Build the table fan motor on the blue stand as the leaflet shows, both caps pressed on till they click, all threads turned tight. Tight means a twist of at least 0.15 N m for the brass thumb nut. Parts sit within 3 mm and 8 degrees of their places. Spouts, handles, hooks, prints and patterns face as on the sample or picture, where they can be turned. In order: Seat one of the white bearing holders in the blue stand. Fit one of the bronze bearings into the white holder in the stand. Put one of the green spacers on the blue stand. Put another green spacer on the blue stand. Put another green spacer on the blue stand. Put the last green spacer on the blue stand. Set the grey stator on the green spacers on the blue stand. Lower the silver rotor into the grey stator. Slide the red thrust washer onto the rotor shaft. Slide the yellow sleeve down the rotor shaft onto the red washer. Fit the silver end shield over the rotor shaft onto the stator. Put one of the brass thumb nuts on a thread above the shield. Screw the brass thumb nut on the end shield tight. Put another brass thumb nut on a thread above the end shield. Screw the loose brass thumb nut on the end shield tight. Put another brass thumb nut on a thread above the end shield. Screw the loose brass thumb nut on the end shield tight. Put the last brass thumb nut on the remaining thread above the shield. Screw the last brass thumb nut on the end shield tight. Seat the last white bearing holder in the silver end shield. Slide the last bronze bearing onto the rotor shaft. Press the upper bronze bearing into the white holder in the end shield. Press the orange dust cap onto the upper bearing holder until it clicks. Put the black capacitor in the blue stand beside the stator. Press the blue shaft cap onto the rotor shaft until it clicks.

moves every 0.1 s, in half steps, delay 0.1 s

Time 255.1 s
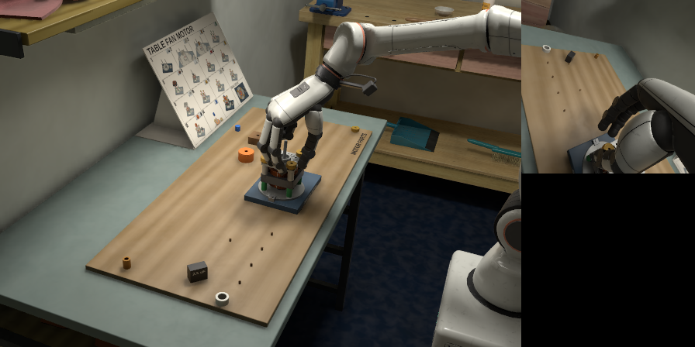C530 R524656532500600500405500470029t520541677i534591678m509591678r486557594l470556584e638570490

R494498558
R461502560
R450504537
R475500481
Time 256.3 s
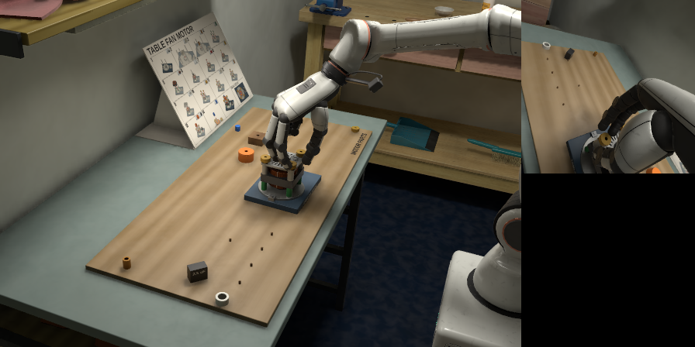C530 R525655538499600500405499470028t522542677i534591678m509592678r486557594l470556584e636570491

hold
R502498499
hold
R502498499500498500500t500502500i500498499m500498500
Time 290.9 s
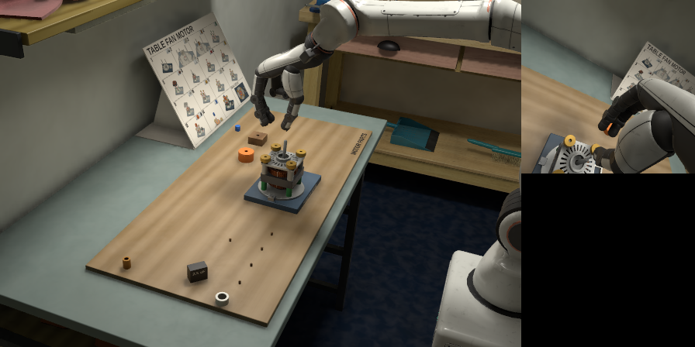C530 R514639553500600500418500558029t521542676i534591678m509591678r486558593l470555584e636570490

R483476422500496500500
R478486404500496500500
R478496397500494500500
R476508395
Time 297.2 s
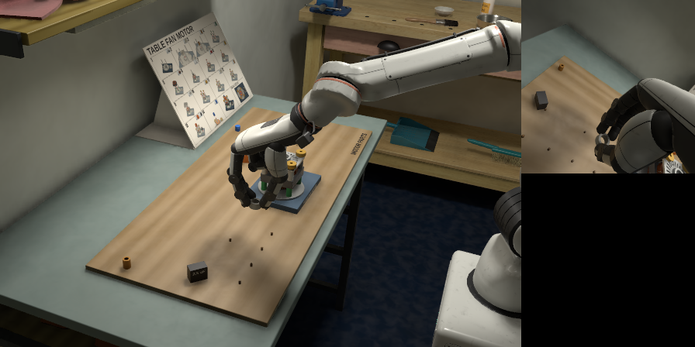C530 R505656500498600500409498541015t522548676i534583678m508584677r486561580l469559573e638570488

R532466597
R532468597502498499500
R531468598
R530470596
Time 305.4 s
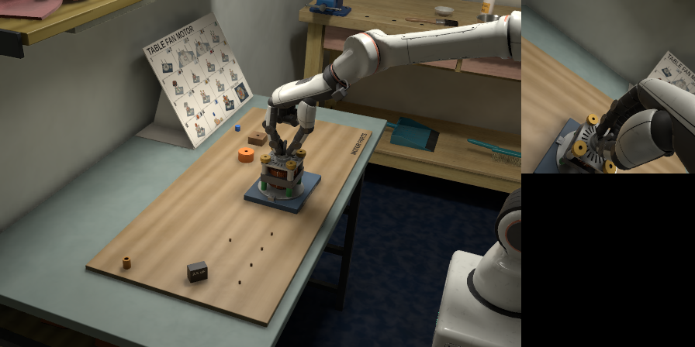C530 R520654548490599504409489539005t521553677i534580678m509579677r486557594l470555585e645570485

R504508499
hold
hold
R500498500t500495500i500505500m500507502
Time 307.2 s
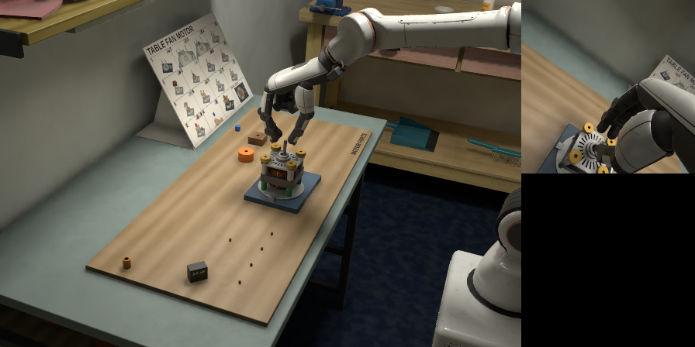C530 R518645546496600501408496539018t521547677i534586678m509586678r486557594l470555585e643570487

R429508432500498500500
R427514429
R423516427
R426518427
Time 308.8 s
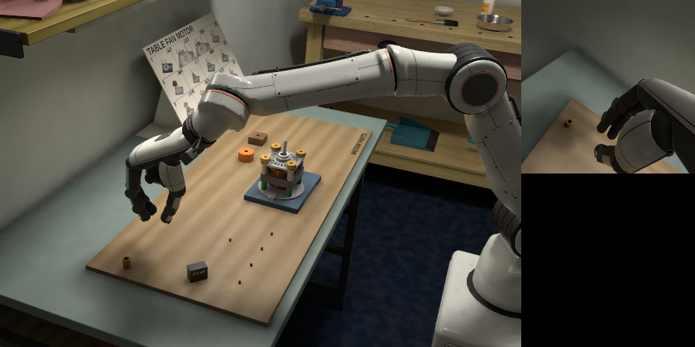C530 R454661484498600502407497537018t521547677i534586678m509586678r486557594l470555585e590586484

R456512457
R469508473
R487502487
hold
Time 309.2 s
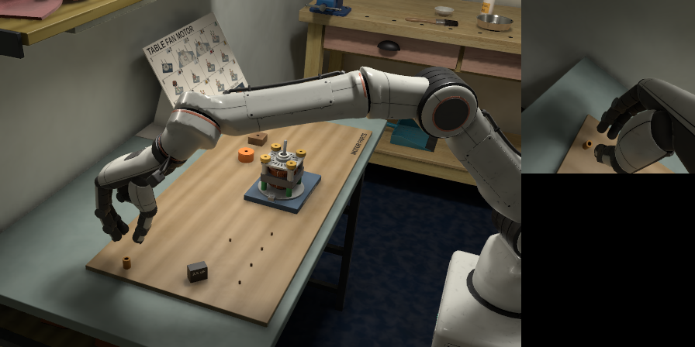C530 R443665474498600502407497536018t521547677i534586678m509586678r486557594l470555585e580595480

hold
R502496503498500501500
hold
hold
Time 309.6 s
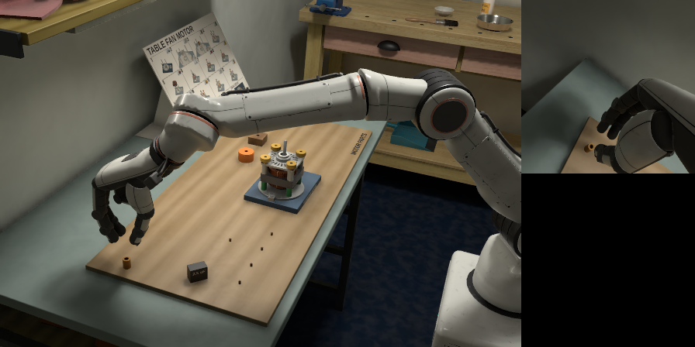C530 R443665473497600501407497536018t521547677i534586678m509586678r486557594l470555585e580595480

hold
hold
hold
R504496502
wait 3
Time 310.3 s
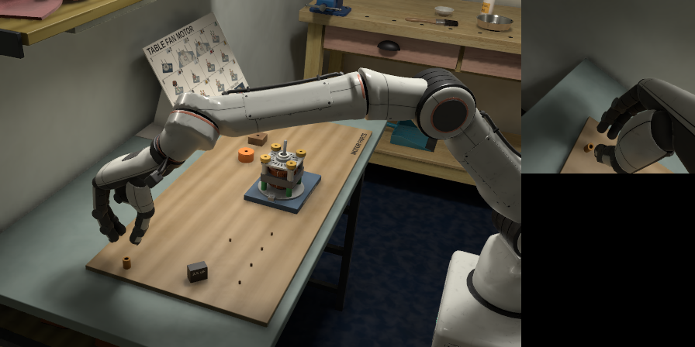C530 R443665474497600501407497536018t521547677i534586678m509586678r486557594l470555585e580595480

R501512502
R501530502
R501550502
R503556501t500502500i500497500m500497500
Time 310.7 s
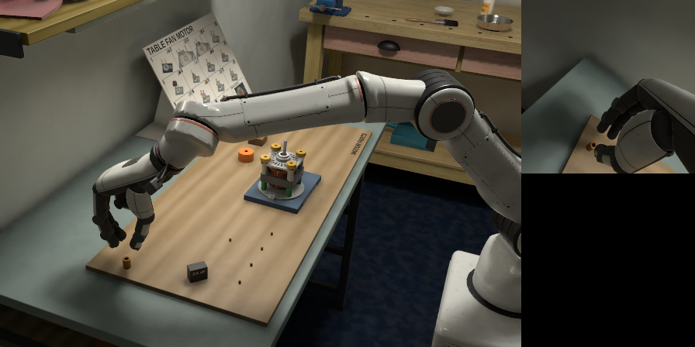C530 R443671474497600501407497536018t521547677i534586678m509586678r486557594l470555585e579595480

R503548501t500505500i500495500m500495500
R503532501i500494500m500495500
R503514501t500505500i500494500m500495500
Rt500504500i500494500m500495500
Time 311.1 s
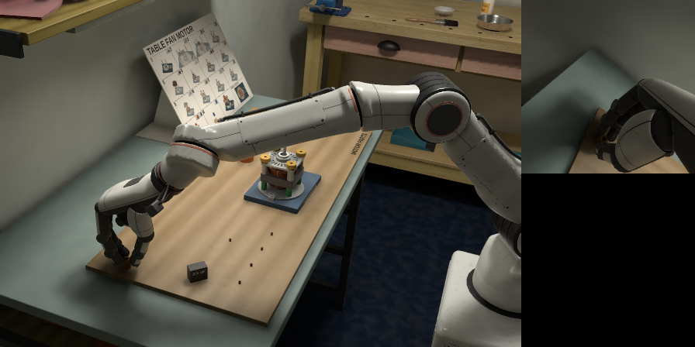C530 R443679474497600501407497536009t521551677i534581678m509581678r486557594l470555585e578596480

Rt500499500i500494500m500498500
Rt500503499i499498499m500499499
Rt501507497i499498498m500498498r500500497l500500498
Rt501511497m500497498r500500496l501500496
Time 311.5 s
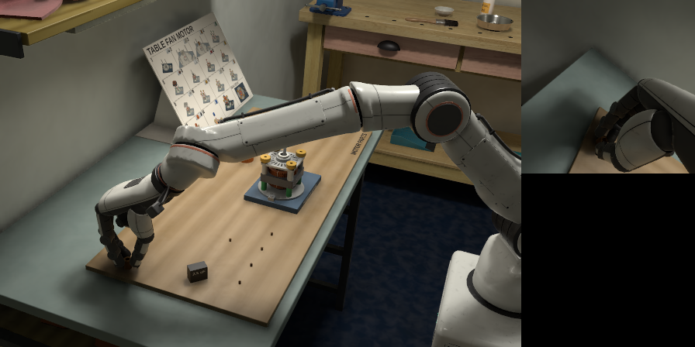C530 R443679474497600501407497536006t521551677i534577678m509579678r486557594l470555585e578596480

Rt501508498m500498499r500500496l501501496
Ri499496499m500497499r500500496l501501496
Rr500500496l501501496
Rr499500496
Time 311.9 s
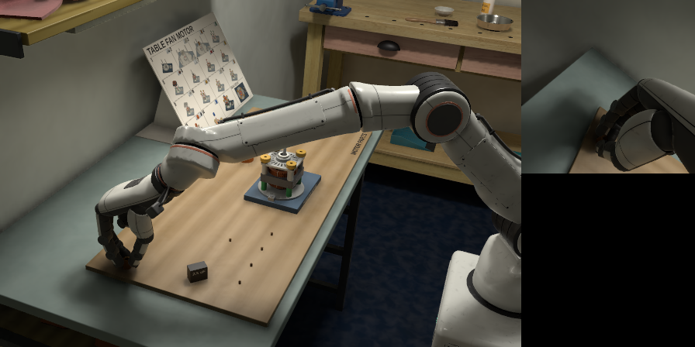C530 R443679474497600501407497536005t522553676i534578678m509579678r486557588l470556579e578596480

Rr499501496l500501497
Rr500501496l500501497
R503494501r500501496l500501497
R505480504r500501496l500501497
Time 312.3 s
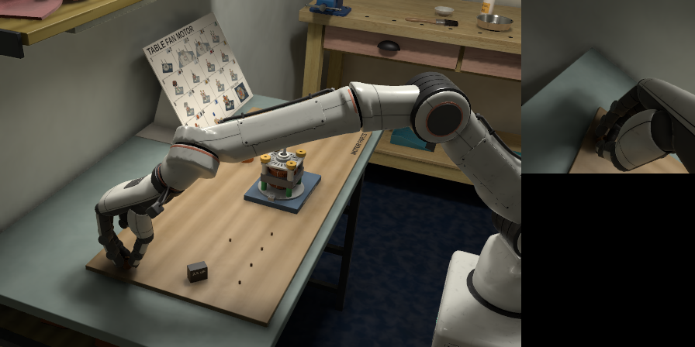C530 R443679474497600501407497536005t522553676i534578678m509579678r486558584l470558575e578596480

R508462509
R521444520
R534434532t500507498r499502499l500501499
R549432547
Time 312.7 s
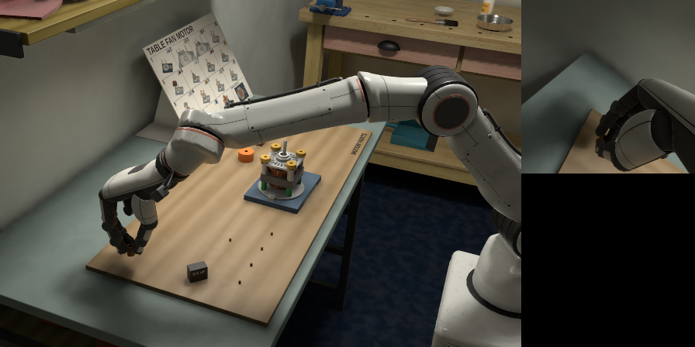C530 R446668478496600501407496536005t522553676i534578678m509579678r486559580l469559573e584591481

R561440557i499495498
R569448565t500509497m499496498r500502499
R572454567
R575458570m500495498
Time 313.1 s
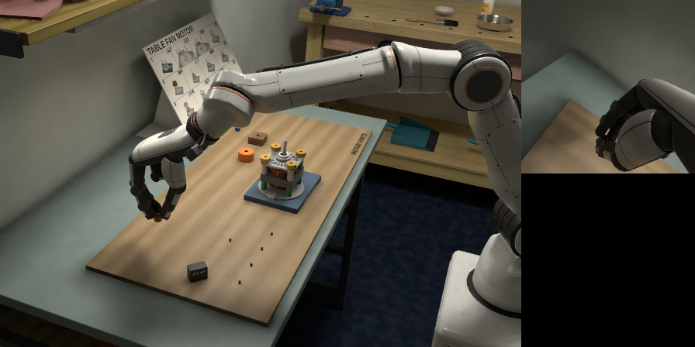C530 R458658489496600501407496536004t521553676i534578678m509579678r486561580l469559572e594583485

R576462572501502497500i498495498
R576466572
R576468572
R576470572
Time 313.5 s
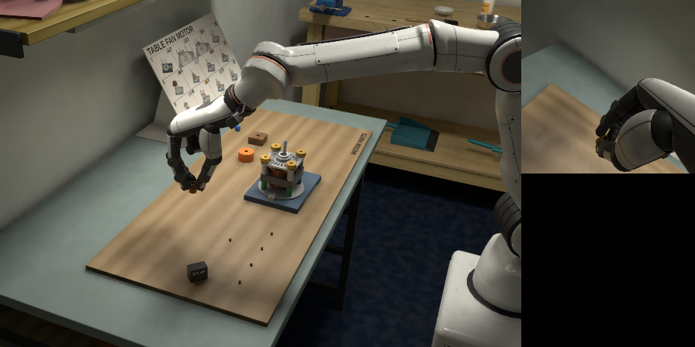C530 R474651504496600501407496537004t521553676i534578678m509579678r486561579l469559572e610576489

R576472572499502498500
R577472573
R578474575
R578476575
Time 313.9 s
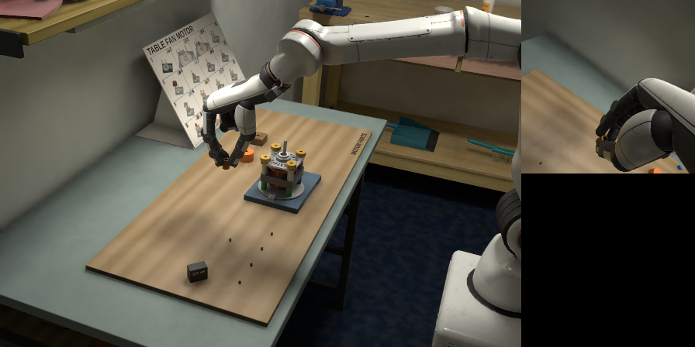C530 R490645520496600500407496538004t521553676i534578678m509579678r486561579l469559572e625572491

R577478573502502499500
R577478573
R576480572501502497500
R572482569
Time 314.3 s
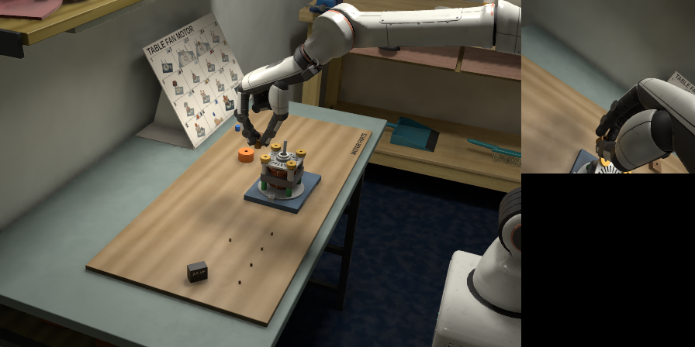C530 R507640535495600501408495538004t521553676i534578678m509579678r486561579l469559572e637570489

R565484562
R549490547
R532494529
R516496516
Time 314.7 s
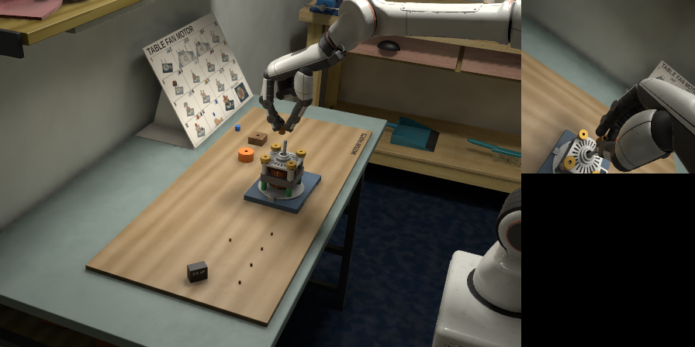C530 R519638547496600501408496539004t521553676i534578678m509579678r486561579l469559572e643570487

hold
R501500502
hold
R502500499
R502510499
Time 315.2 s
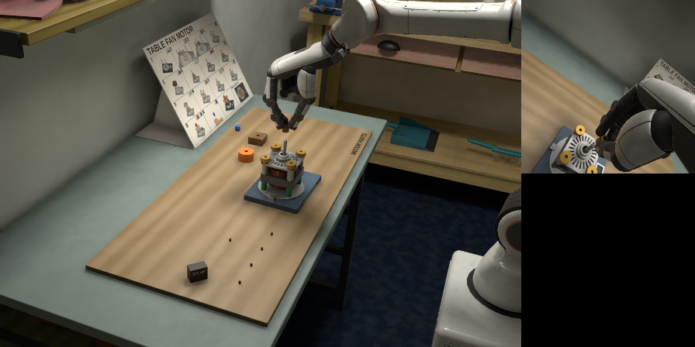C530 R520637549496600501408496539004t521553676i534578678m509579678r486561579l469559572e643570486

R503522498
R504526499
R504522499
R503516501
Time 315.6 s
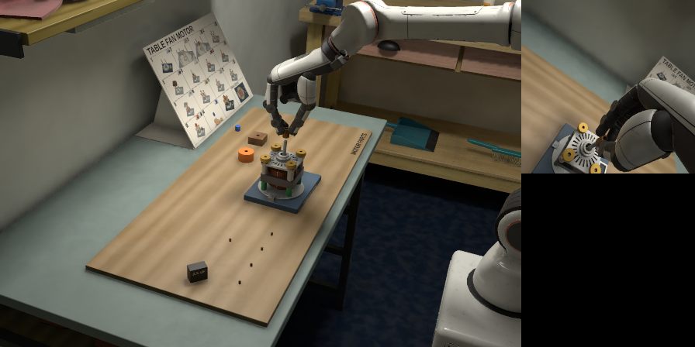C530 R520642548496600501408496539004t521553676i534578678m509579678r486561579l469559572e643570486

R502514499
hold
hold
hold
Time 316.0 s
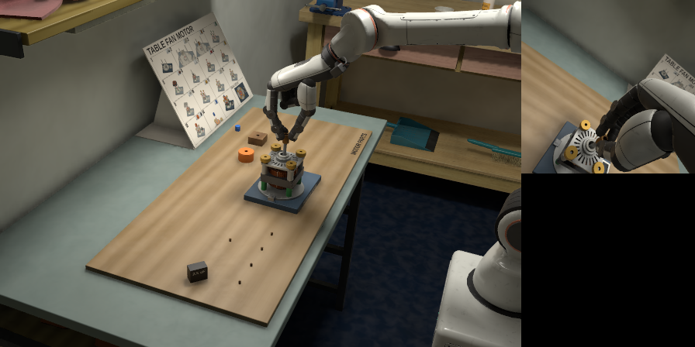C530 R521644548496600501408496539004t521553676i534578678m509579678r486561579l469559572e643570486

hold
hold
R500500500
hold
R502500499
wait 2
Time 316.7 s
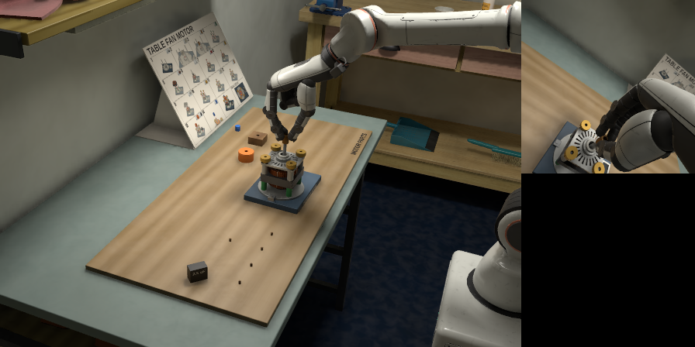C530 R520644548496600501408496539004t521553676i534578678m509579678r486561579l469559572e643570486

R500514500
R499526498
R497532499i500496499
R498528501
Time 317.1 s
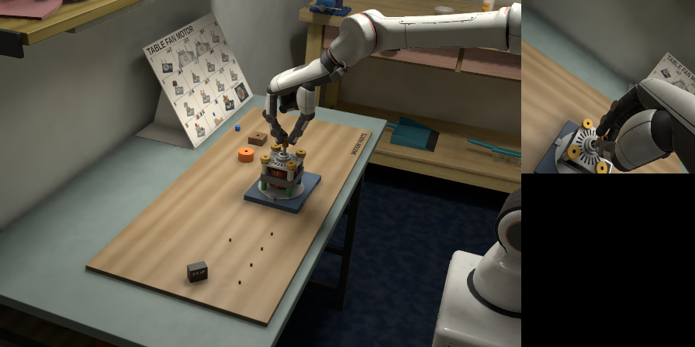C530 R520648548497600501408497539004t521553676i534578678m509579678r486561579l469559572e643570487

R500518500
R502508499
R500500500
R500500500
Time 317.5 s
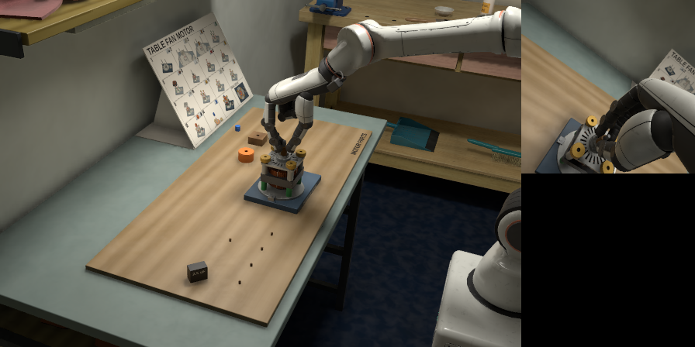C530 R520652548497600501408496539004t521553676i535578678m509579678r486561579l469559572e642570487

hold
R503500498
R504500499
hold
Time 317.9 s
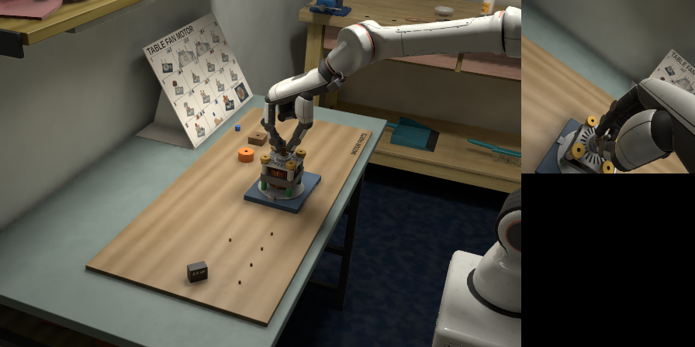C530 R520652548496600501408496539004t521553676i535578678m509579678r486561579l469559572e642570487

R502500503
R499502503
R500502500
hold
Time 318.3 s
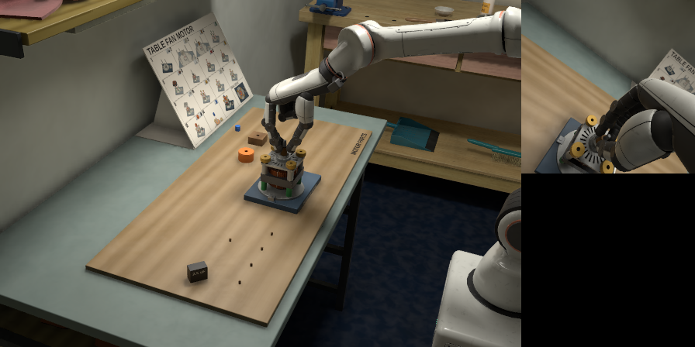C530 R520652548496600501408496539004t522553676i535578678m509579678r486561579l469559572e642570487

R502504499
R502506499
hold
hold
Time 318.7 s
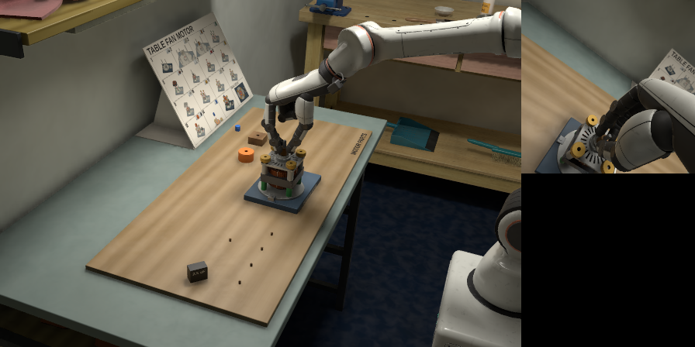C530 R520653548496600501408496539004t522553676i535578678m509579678r486561579l469559572e642570487

hold
R500504500
R500506500
hold
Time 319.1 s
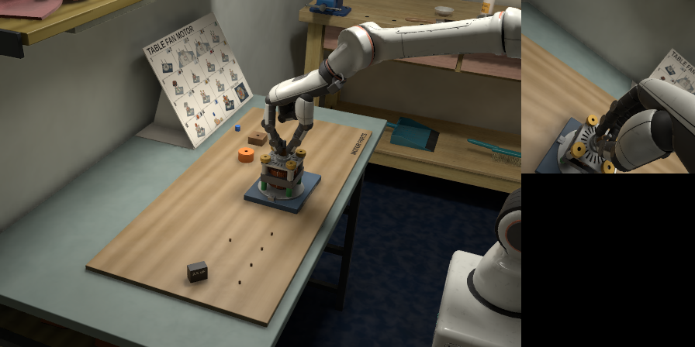C530 R520653548496600501408496539004t522553676i535578678m509579677r486561579l469559572e642570487

hold
hold
R502502499t500507498i499497499m499497499
R502500499t500502500i500499500m500499500
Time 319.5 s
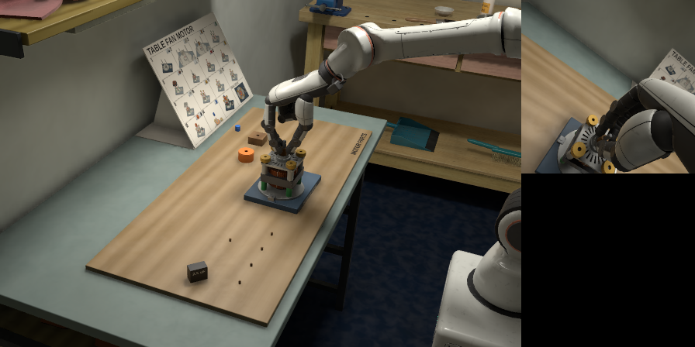C530 R520653548496600501408496539004t521553676i534578678m509578677r486561579l469559572e641570487

Rt500499500i500501500m500501500
Rt500499500i500501500
Rt500498500i500502500m500502500
Rt500498500i500503500m500503500
Rt500497500
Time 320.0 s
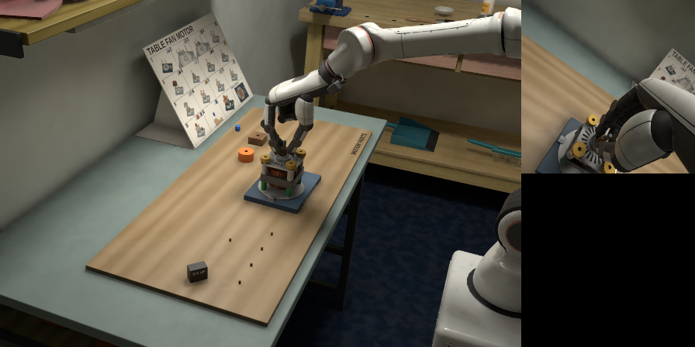C530 R520653548496600501408496539007t521551676i535579678m509580678r486561579l469559572e642570487

Rt500499500m500503500
Ri500503500r500499502l500499502
Rr500496505l501498505
R501496502i499502500r500495507l502496506
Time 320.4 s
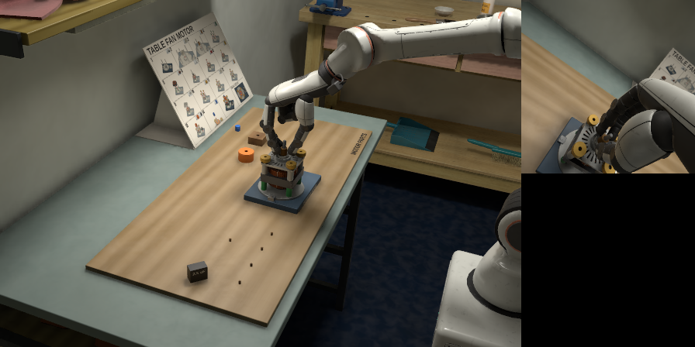C530 R520653548497600501408496539012t521549676i535582678m509583678r486561580l469559573e642570487

R503490501r500498508l501498507
R503486501501502497500t500502500i499496500m500498500r500499510l501498508
R502482499i500498500m500499500r500500507
R502484499499500498500t501507498i499496499m500497499r500500502l501500502
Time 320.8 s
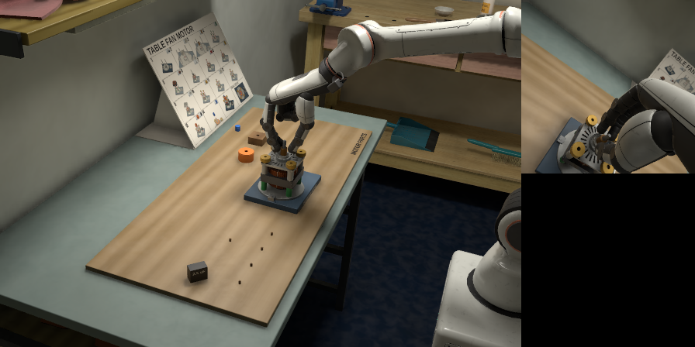C530 R520651548498600501408497540011t521550676i534582678m509583678r486557592l470555583e642570487

R503490501t500503500i500497500m500497500r500500501l500500501
Rt500504499i500497499m500498499r500500499l500501499
Rt499497501i501499500m500500501r500500501l500500501
Rt500501500i500498500m500499500
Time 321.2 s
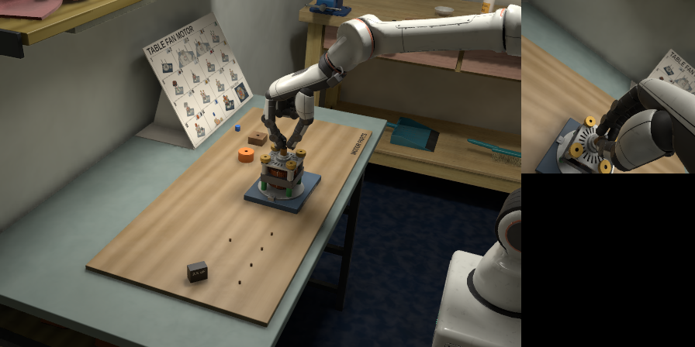C530 R520650548498600501408498539003t522555676i533578678m509580677r486557593l470555584e642570487

Rt501507498i499496499m500496499r500501497l501500498
Rt500500501i499500500m500499500r500500501l501500500
Rt500505499i499498499m500497499r500500499l500500498
R502502499t499496501i501502500m500502501r500500502l500500502
R502506499i501502501m500501501l500500501
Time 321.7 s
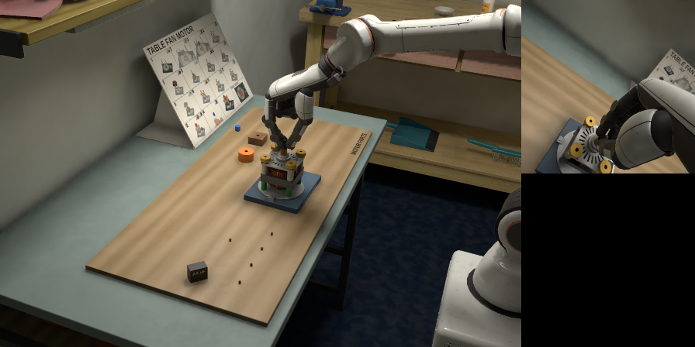C530 R520650548498600500408498540000t522557676i533577677m509578677r486557593l470555583e642570487

R500508500t500496501
R500510500t500499501m500502502
R502512499m500503502
R503514498t500501500m500505503
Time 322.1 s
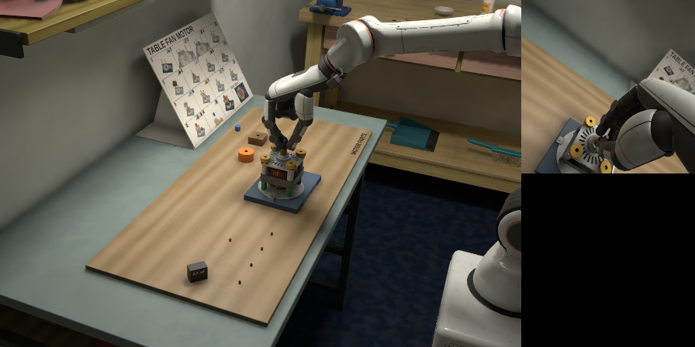C530 R520650548497600501408497540004t521553677i534580678m509576676r486557594l470555584e642570487

R503516498
R503518498m501506504
R503520498m501507504
R504522499m501508505
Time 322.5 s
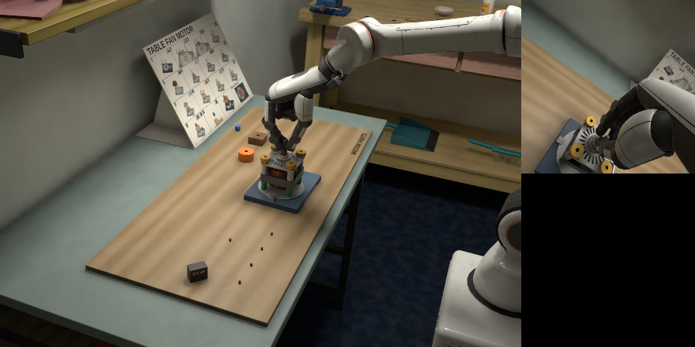C530 R520651548497600501408497540003t521554677i534580678m508576676r486557594l470555584e642570487

R503524498m501509505
R503522498
Rm501509505
Rm500510506
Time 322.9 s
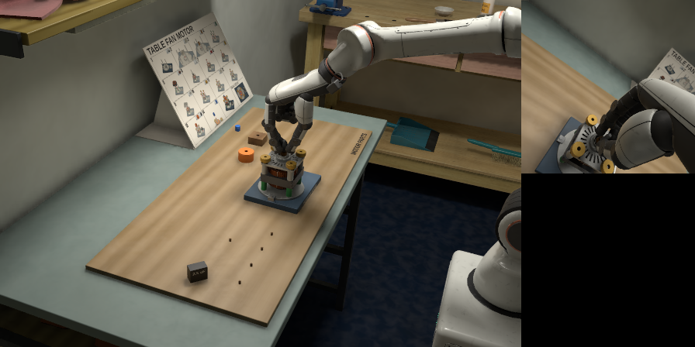C530 R520652548497600501408497540003t521554677i534580678m509577676r486557594l470555584e641570487

hold
Rm500511506
Rm501511506
R502508499m501512506
R502496499t500497500i500502500m501515506
R500482500t500493500i500506500m501520505
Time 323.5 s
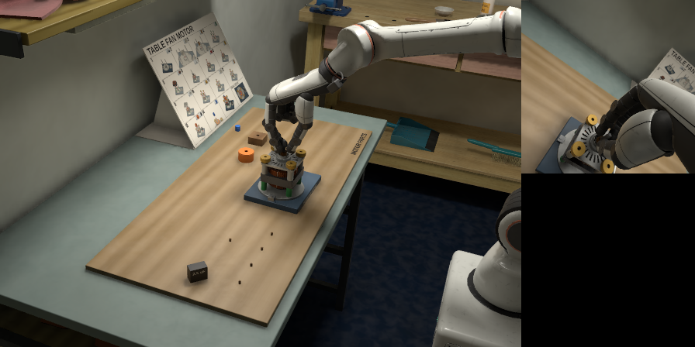C530 R520652548497600501408497540004t521554677i534580678m509579678r486557594l470555584e642570487

R500472500501500502500m500511501
R503466501m500497497
R503470501m499492496
Rm500493497
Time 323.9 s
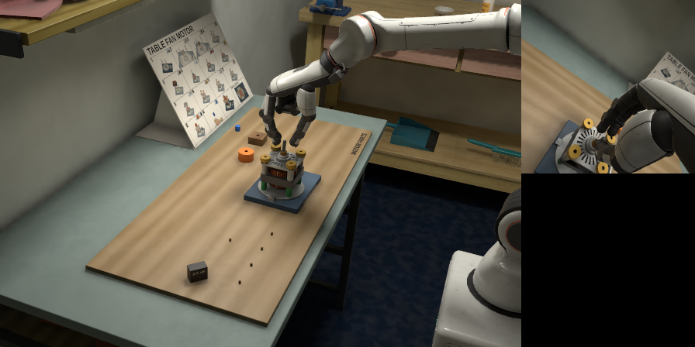C530 R520646548497600501408496540020t521547677i534585678m509591680r486557594l470555584e643570486

R500496500
hold
hold
R498494508t500497500i500503500m500502500
R492490517t500492500i500508500m500507500
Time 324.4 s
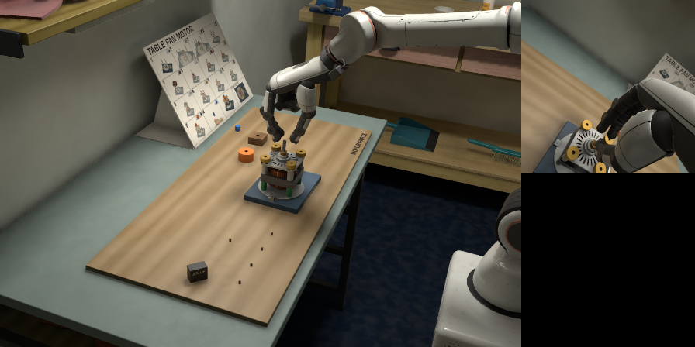C530 R520645548497600501408497540018t521547677i534586678m509587678r486557594l470555584e643570486

R486494526t500487500i500514500m500513500
R482502534t500488500i500512500m500512500
R473514553500502500500t500492500
R464522568
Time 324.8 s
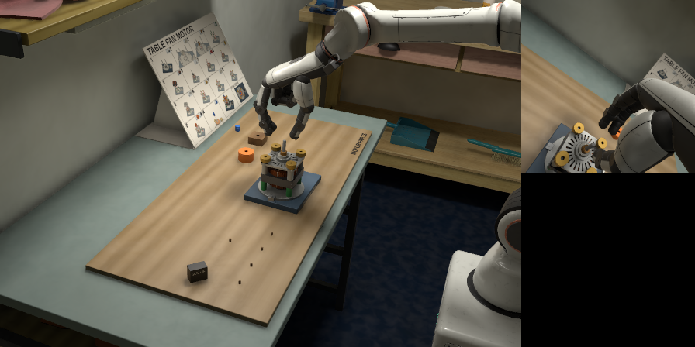C530 R517645555497600501408497540044t521534677i534599678m509600678r486557594l470555584e635570491

R458532577500502500500
R456538584
R454542585501504502500
R457542583501504502500
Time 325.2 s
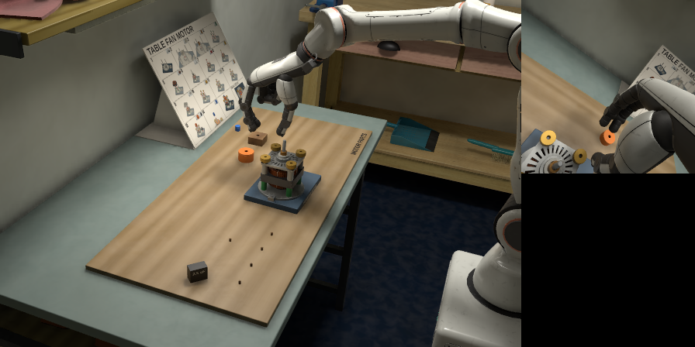C530 R508651569498600500409498541047t521532677i534600678m509601678r486557594l470555584e624573500

R460542573
R468542566501502502500
R476534546
R486524529
